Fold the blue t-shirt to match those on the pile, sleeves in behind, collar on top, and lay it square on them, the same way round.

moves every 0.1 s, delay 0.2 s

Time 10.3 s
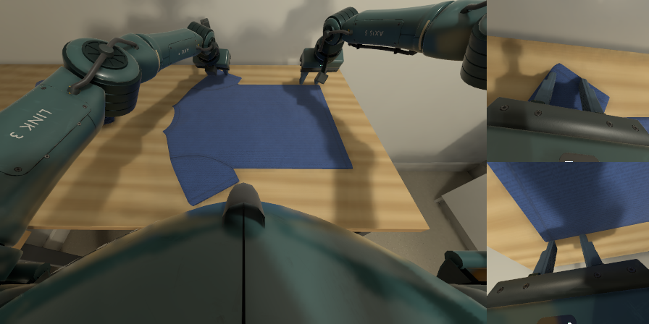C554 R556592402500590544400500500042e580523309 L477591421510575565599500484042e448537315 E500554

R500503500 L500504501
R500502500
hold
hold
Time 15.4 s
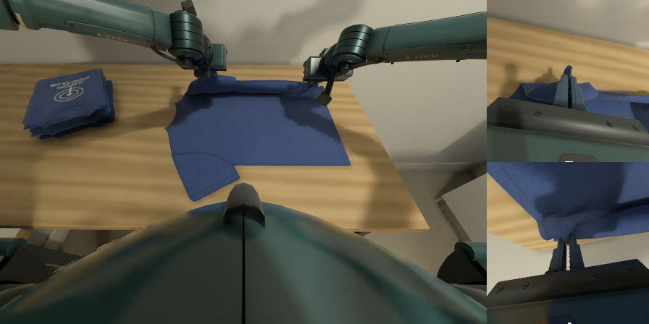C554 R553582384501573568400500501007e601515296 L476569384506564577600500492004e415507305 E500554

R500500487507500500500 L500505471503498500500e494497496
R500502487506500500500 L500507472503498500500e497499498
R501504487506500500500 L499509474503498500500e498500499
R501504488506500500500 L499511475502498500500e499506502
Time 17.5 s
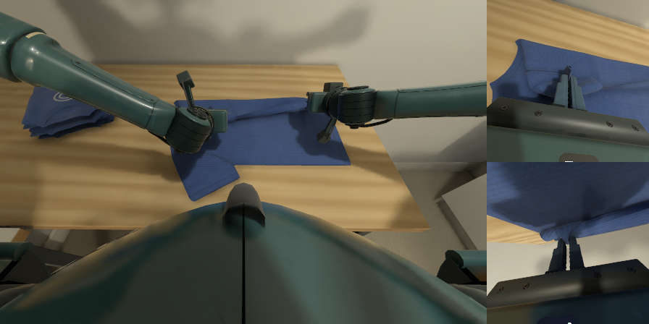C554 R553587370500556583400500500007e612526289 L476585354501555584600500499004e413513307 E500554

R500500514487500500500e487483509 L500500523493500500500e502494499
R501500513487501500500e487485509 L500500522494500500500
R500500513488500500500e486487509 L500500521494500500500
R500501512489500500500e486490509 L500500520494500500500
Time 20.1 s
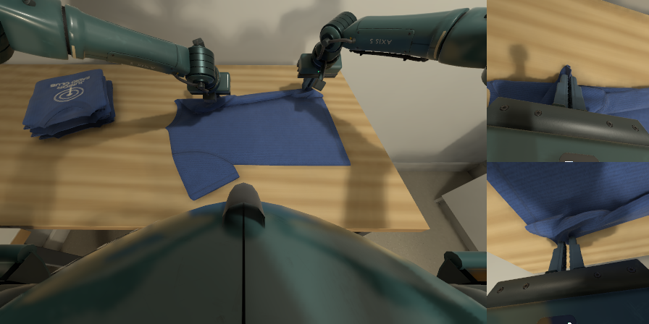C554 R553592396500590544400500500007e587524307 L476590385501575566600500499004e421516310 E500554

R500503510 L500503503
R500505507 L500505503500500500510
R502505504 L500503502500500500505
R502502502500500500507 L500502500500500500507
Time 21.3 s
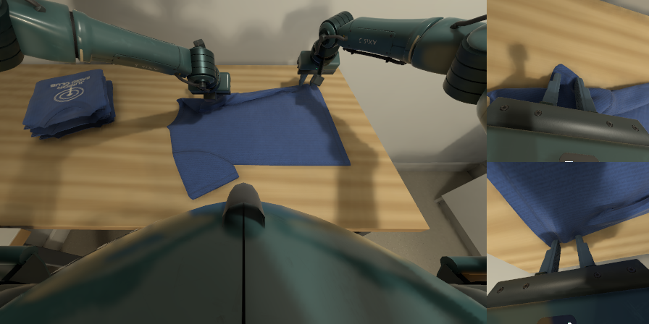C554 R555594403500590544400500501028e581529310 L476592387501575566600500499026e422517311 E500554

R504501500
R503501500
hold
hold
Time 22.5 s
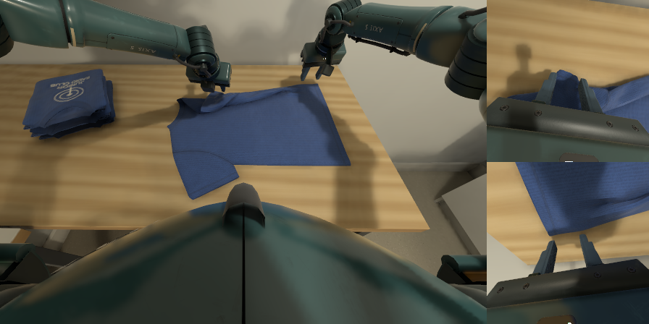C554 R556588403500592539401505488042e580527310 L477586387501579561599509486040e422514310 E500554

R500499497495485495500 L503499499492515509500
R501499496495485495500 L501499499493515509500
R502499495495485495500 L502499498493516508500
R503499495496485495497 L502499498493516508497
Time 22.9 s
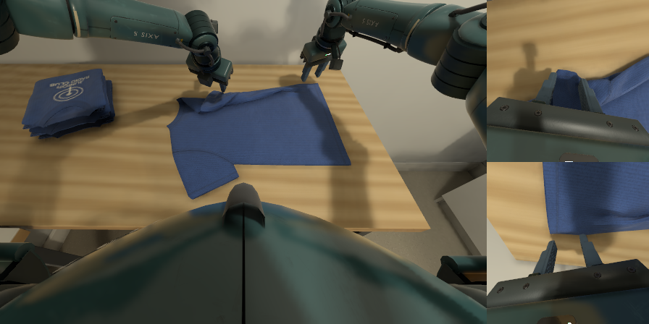C554 R556587402500595533407512466042e576528311 L477585387502586551591519465040e425513310 E500554

R503499495496485495500 L502500498493516507500
R503499494495485495500 L503500498492516507500
R503500493495485496500 L503500497492516507500
R504500492495485497500 L503499497493517507500
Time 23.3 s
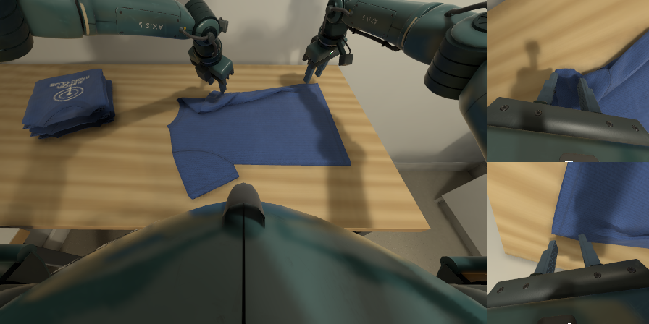C554 R558587400501596527417516446039e574528312 L478584386502591542578525443037e426515311 E500554

R506500491495484497500 L502499497493517506500
R507500490495484496500 L502500497493517505500
R508500490495485497500 L501501496493517505500
R509500490495485497500 L500501495493517505500
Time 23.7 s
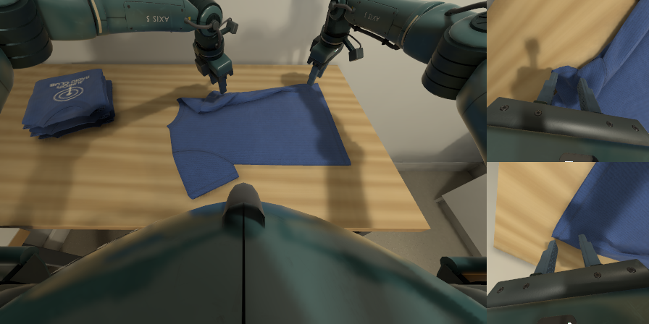C554 R559587396500598519435515426039e575528312 L479584385502595530558523422037e430518313 E500554

R509499490495484498500 L500500495493517504500
R508499489495484498497 L500500495493517504500
R509500489495485498500 L499500495492517503500
R509500489495485499500 L499500496492517503500
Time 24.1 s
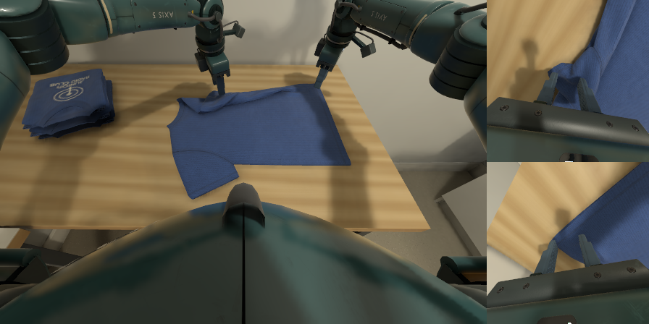C554 R563587391501599512454511412039e578528311 L480584383502598519535518408037e433520314 E500554

R509500489495484499500 L500500496493517502500
R510500489495484499500 L501500496493517502500
R509500488495484500500 L502500496492518502500
R508500489495485500500 L502500496493517501500
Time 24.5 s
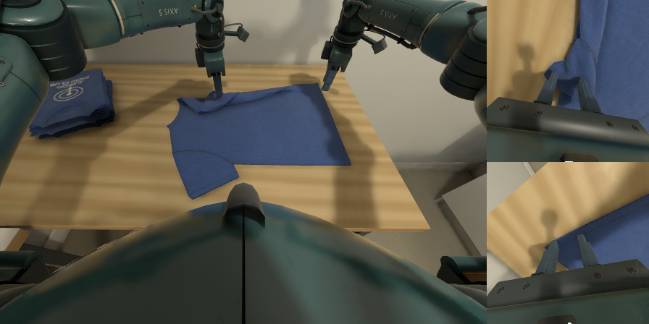C554 R567587387501600505475505403036e581528310 L479584381501600508511508401037e437523314 E500554

R506500492497491500500 L501500497496510501500
L500500499498504500500
hold
L501500501500500500500
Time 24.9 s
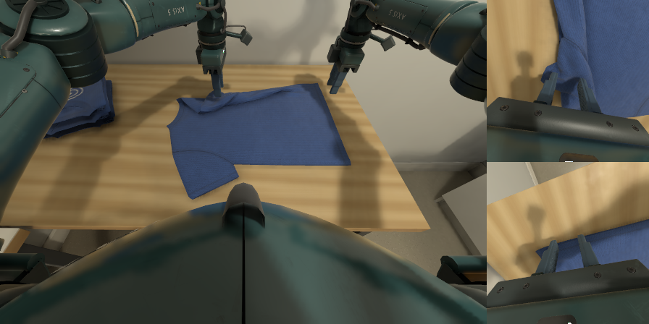C554 R570587383500600500492500400036e583528309 L480584379500600500492500400037e441525315 E500554

hold
hold
L499500500 B501500501
B509497507
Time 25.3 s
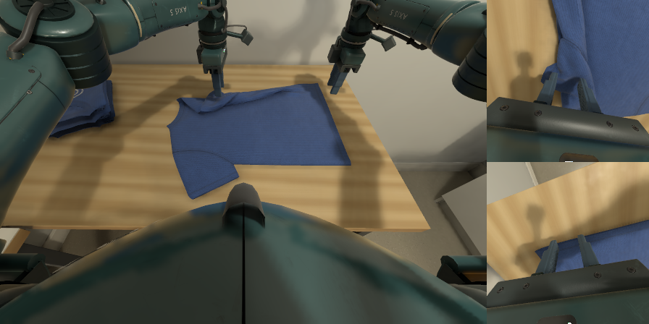C554 R570587383500600500492500400036e583527309 L480584379500600500492500400037e443525315 E500554

B522492517
B533488525
B533488526
B523492518
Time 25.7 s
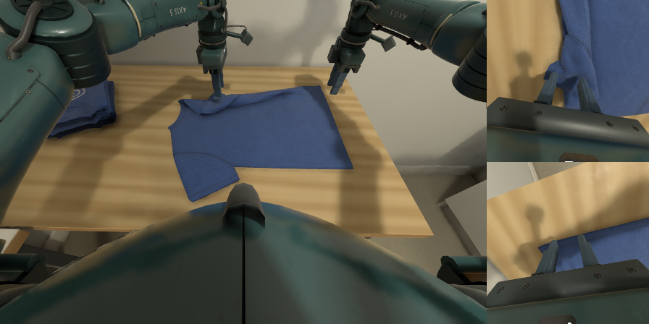C554 R570586383500600501491501400036e583528310 L480584380500600500492500400037e442525315 E500554

hold
hold
hold
hold
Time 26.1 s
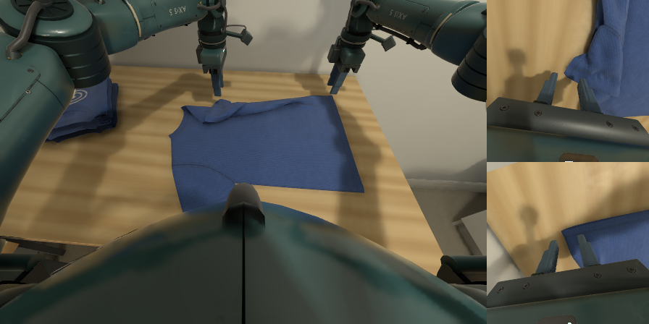C554 R570587383500600500491500400036e583528309 L480584379500600500492500400037e442525315 E500554

hold
hold
R500507501 L501509501500500500497
R501513501 L502517503
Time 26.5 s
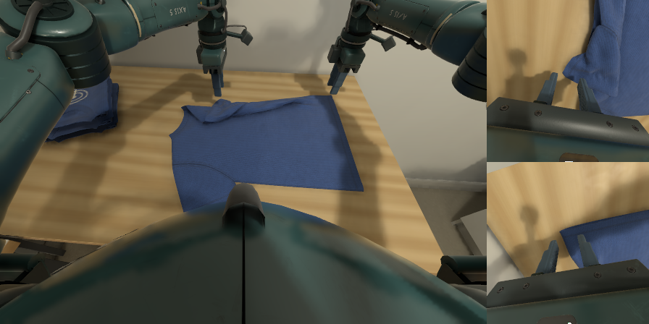C554 R570587383500600500491500400036e583528309 L480584379500600500492500400037e442525315 E500554

R501516501500499500500 L502520503
R501513501 L501516502
R500510501 L500512501
R500508501 L500510500
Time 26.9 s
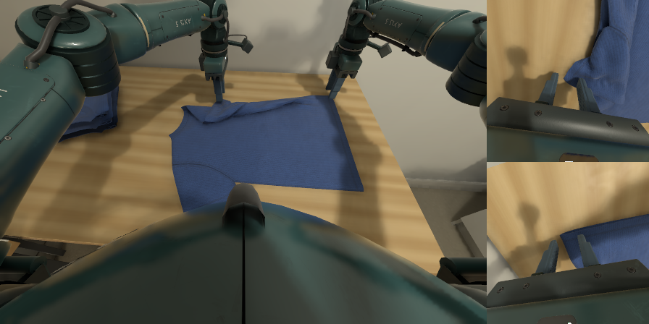C554 R570592383500600500492500400036e583530309 L481590380500600500492500400034e444528315 E500554

R500507500 L500507500
R500506500 L500504500
L500503500
hold
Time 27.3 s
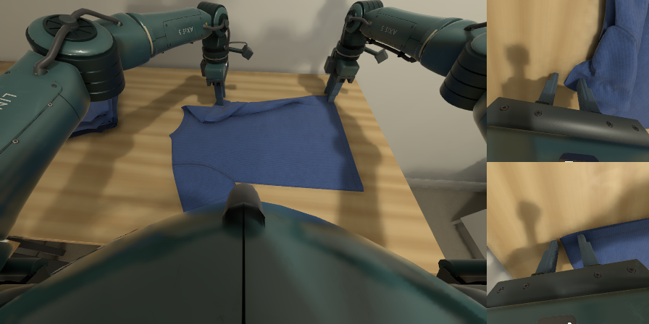C554 R570594384500600500492500400036e582532310 L481594381500600500492500400034e445531315 E500554

hold
R500504498500500500494 L500503499500500500495
R499504497500500500489 L500503497500500500490
R500503497 L499502497
R500503497500500500494 L499502497500500500495
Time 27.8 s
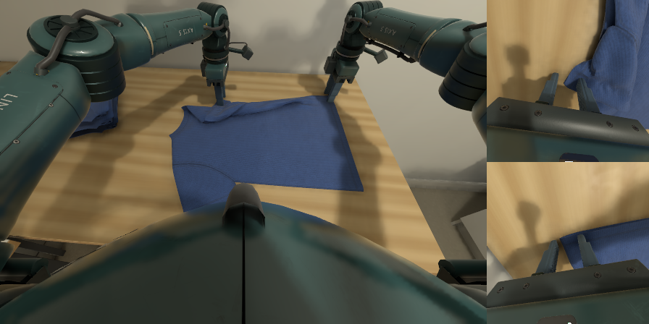C554 R570594384500600500492500400032e583532310 L481594380500600500492500400031e445531316 E500554

R500503497 L500502497
R500503497500500500495 L500502497500500500495
R500503497 L500502497
R500503497500500500496 L500502498500500500496
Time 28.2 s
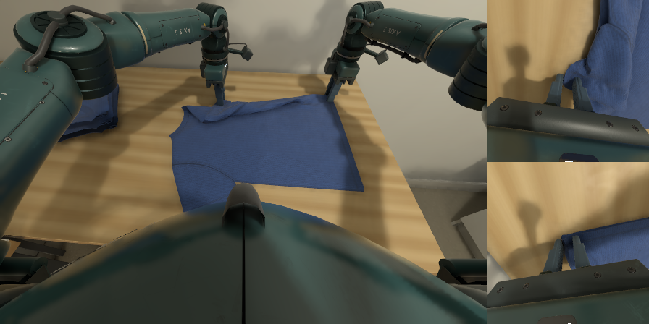C554 R570594382500600500492500400019e585531309 L481593379500600500492500400019e442530316 E500554

R500503497 L500502497
R500503498500500500497 L500502498500500500497
R500503498 L499502498
R501503498 L499502498
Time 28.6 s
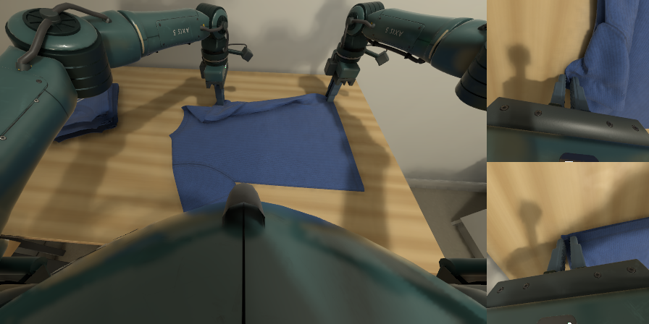C554 R570594381500600501492501400007e587530308 L481593378500600500492500400007e440529315 E500554

R501503498 L500502498
R500503498499500500495 L500502498
hold
hold
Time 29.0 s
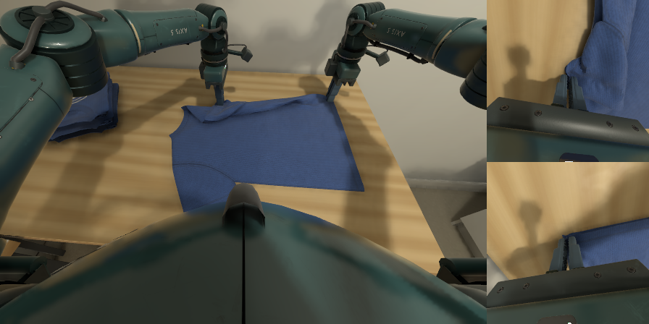C554 R570594380500600501492501400006e588530308 L480593377501600500492500400006e439529315 E500554

hold
R501499499502500500500 L500493501502500500500
R500494498504500500500 L500485503504500500500
R500491497505500500500 L500478503505500500495
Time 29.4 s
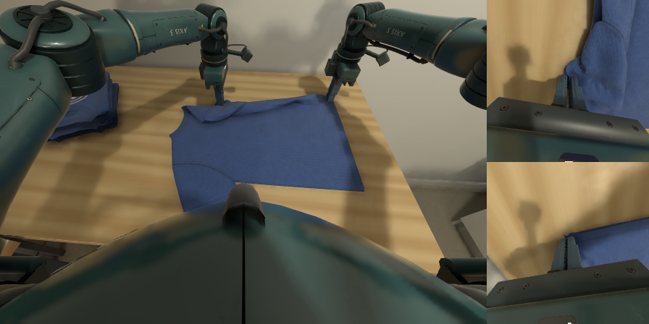C554 R569594380500600500492500400002e587530308 L480593377500600501492501400006e439528315 E500554

R500489497505500500500 L500477502505500500500
R500490497505501499500 L499477502505500500500
R500490496505501499500 L499477502505500499500
R499491495505500500500 L499477501505500499500
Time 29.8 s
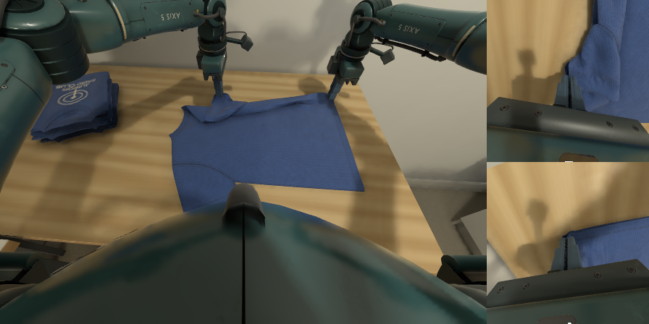C554 R570591379500600508492508401002e593528304 L480585378500600508492508401002e436523314 E500554

R500491495505500500500 L500477500505500500500
R500492494505500500500 L500477499505500500500
R500492494506500500500 L500477499505500500500
R500493492505500500500 L499478498505500499500
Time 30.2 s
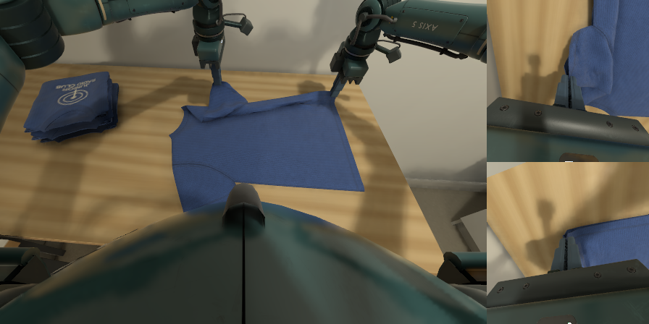C554 R569587377501599515492515401002e598525301 L480575378501599515492515401002e432517313 E500554

R499493490505500499500 L499477498505500499500
R499494489505500499500 L499477497505500499500
R499494488505500500500 L500477495505500500500
R499494488505500500500 L500477494505500500500
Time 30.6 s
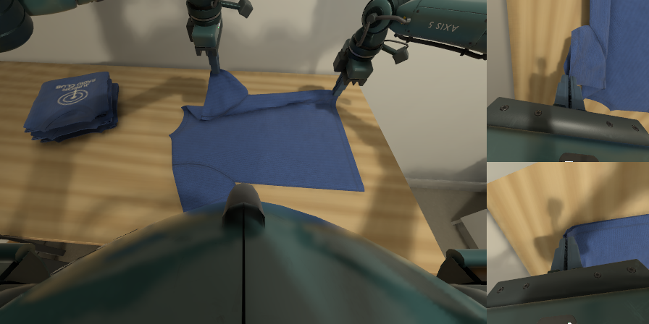C554 R569584373502597523492523403002e605522295 L480564377502597523492523403002e427510310 E500554

R498495488505500500500 L499478494505500500500e493483492
R499497492 L499486497
L500495499
L500501500500500500500
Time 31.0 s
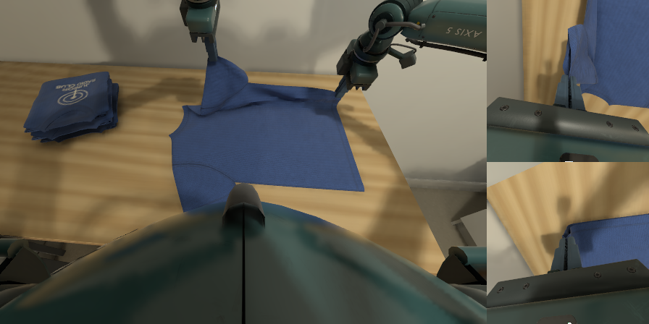C554 R569582368502596529492530405002e610521291 L479556375503596529492529405002e424505307 E500554

hold
hold
hold
hold
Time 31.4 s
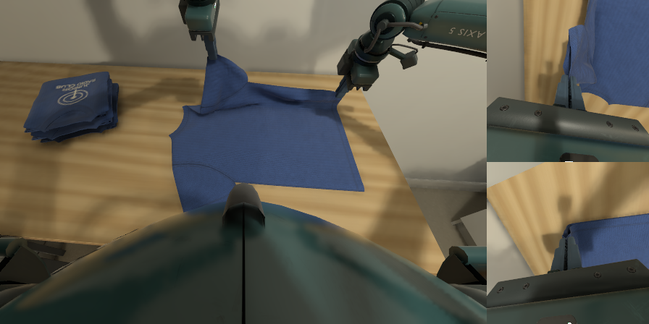C554 R569582368502596529492529405002e610521290 L479556375503596529492529405002e424505307 E500554

hold
hold
hold
hold
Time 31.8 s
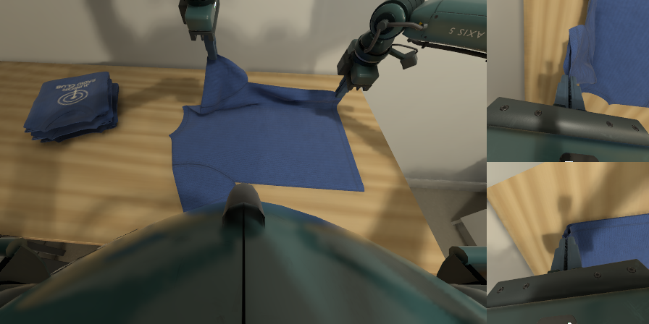C554 R569582368502596529492529405002e610521290 L479556375503596529492529405002e424504307 E500554

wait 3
R500499501 L500499507501500500500
R500498502 L500498514502500500500
R500498502 L501497517502500500500
R499498502 L501497517502500500500
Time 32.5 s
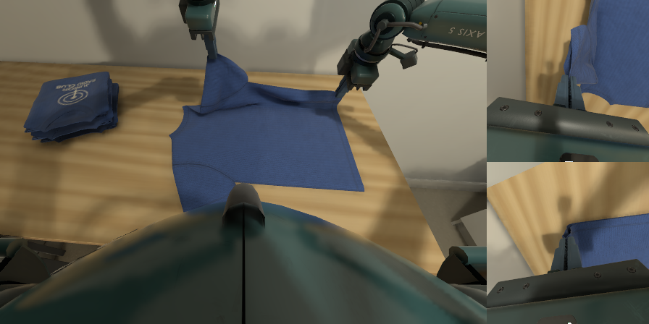C554 R569581368502596529492529405002e610521291 L479556377503595530492530405002e424505307 E500554

R499498502 L500498517502500500500
R499498503 L500498517502500500500
L501497516502500500500
R499499502 L501497515502500500500
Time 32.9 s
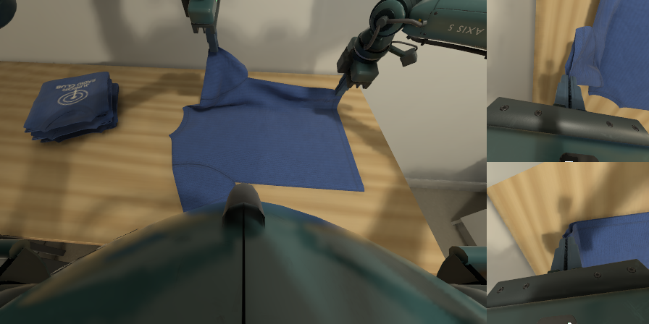C554 R568581369502596529492529405002e609521291 L480555385503595532492532406002e430507310 E500554

R500499501 L500499510
hold
hold
R500500500
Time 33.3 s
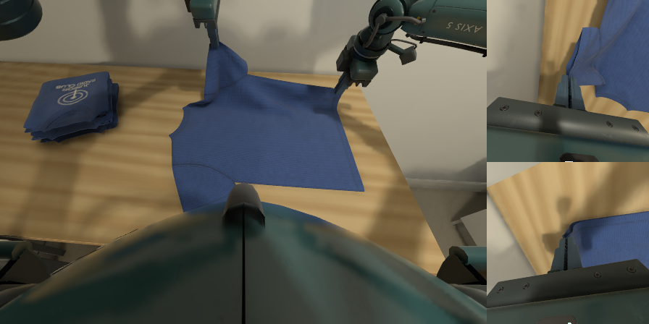C554 R568580370502596529492529405002e609521292 L480554389503594534492534406002e434508310 E500554

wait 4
R500500500501500500500 L500500499
R500500498503500499500 L500500492502500499500
R500500496504500499500 L500501484503500499500
R499500495505500500500 L499501479504500500500
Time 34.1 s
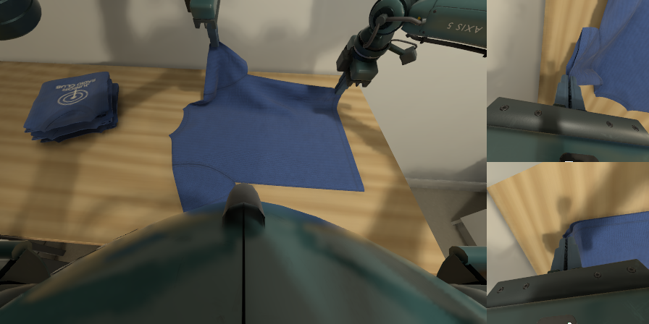C554 R568580370502595530492530405002e609521291 L480554389503594534492534406002e434508310 E500554

R500501495505500500500 L499502479503500500500
R500502495505500500500e507498492 L499503479503500500500
R499501495505499500500 L498504479503500500500
R500501495506500499500 L498505478503500500500
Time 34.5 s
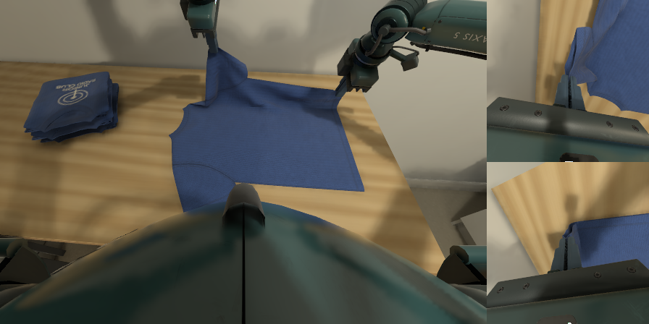C554 R568581368503593537492537408002e612521288 L480555379503592540492540409002e423504307 E500554

R500502494505500499500 L499505478503500499500
R499502494505500500500 L499506478504500499500
R499502495505500500500 L498507478504500500500
R500503494505500500500 L498509477505500500500e487493490
